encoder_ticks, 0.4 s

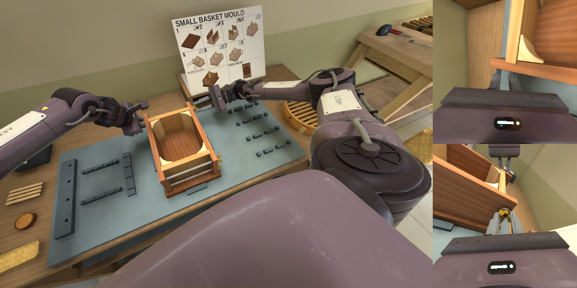R joints 68 60 -102 64 8 61 -147, 606 -282 129, 34 91 -25, 81 -14 57, 23. L joints 85 15 -96 71 -49 -11 -143, 652 -48 131, 43 -35 -83, -85 16 -50, 16. Torso joints 739. Base. Head -35 56. Camera 115 -43 638, 46 -32 -83, -57 -82 0
2820,2729,884,2781,2138,2740,371,23,3018,2222,955,2858,1492,1922,426,16,739,0,0,2048,1652,2684

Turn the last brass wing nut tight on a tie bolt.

2750,2730,1035,2778,1949,2737,799,23,3018,2221,955,2858,1492,1922,426,0,739,0,0,2048,1654,2684
